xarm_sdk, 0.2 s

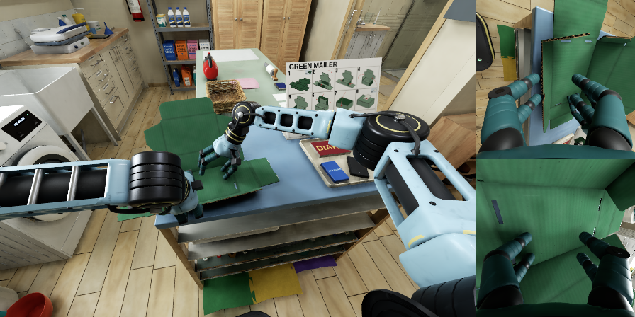R 534 -43 919, -1 51 -86, -2 86 51, 69, tips 19 -43 131, 19 42 131, -19 43 131, -19 -43 131. L 412 35 966, 46 -7 -88, 89 9 46, 46, tips 18 31 131, 19 -31 131, -19 -31 131, -19 31 131. Base. Camera 128 -19 1355, 70 -18 -69, -25 -97 0
right.set_servo_cartesian([534.3, -42.8, 918.9, 149.5, -0.1, -178.4])
right.set_gripper_position(525)
right.move_thumb(18.5, -42.7, 131.4)
right.move_index(18.6, 42.5, 131.1)
right.move_middle(-18.6, 42.7, 130.9)
right.move_ring(-18.6, -43.0, 131.2)
left.set_servo_cartesian([411.8, 35.1, 966.0, 152.7, 5.9, 93.1])
left.set_gripper_position(353)
left.move_thumb(18.4, 31.3, 131.1)
left.move_index(18.6, -31.4, 131.0)
left.move_middle(-18.6, -31.2, 131.0)
left.move_ring(-18.6, 31.4, 131.2)
base.move(0.0, 0.0, 0.0)

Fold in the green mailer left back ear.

right.set_servo_cartesian([534.3, -43.9, 904.5, 148.2, -0.3, -178.4])
right.set_gripper_position(624)
right.move_thumb(19.5, -55.8, 130.7)
right.move_index(18.6, 43.1, 131.0)
right.move_middle(-18.6, 43.1, 130.9)
right.move_ring(-18.6, -58.9, 129.0)
left.set_servo_cartesian([397.0, 26.2, 963.9, 149.5, 0.0, 92.3])
left.set_gripper_position(355)
left.move_thumb(18.3, 31.6, 131.2)
left.move_index(18.6, -31.6, 131.1)
left.move_middle(-18.6, -31.7, 131.1)
left.move_ring(-18.6, 30.8, 131.4)
base.move(0.0, 0.1, 0.0)
